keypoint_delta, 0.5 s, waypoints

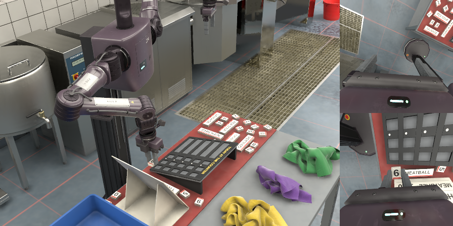R -134 1052 1309, 6 100 1, 82 -4 -58, 25. L 170 742 2022, 0 100 0, -35 0 -94, 110. Base. Camera 1145, -3 53 85, 100 6 0

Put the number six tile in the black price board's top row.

R571472515543500478493492462 L500500500 B500500500
